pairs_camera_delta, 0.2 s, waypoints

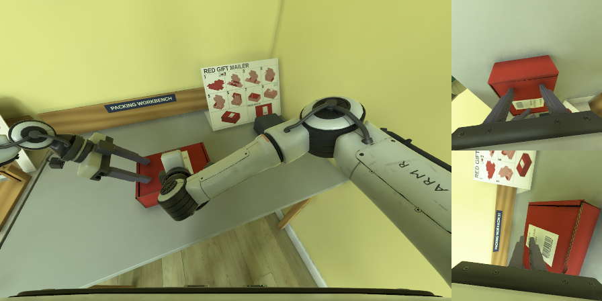R -169 25 527, -31 -27 91, 18 93 33, 13. L -276 67 518, 53 38 75, -36 -70 61, 70. Base. Head 0 48. Camera 528, 0 -67 -74

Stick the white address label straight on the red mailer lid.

R: position x=-14 y=-22 z=+28 rotation rx=-0.1 ry=-0.3 rz=-0.1 | L: position x=+1 y=+4 z=+4 rotation rx=-1.0 ry=+0.3 rz=+0.1 grip=+1 | base forward=+0 left=+0 turn_left=+0.0 | head pan=-0.1 tilt=+0.0
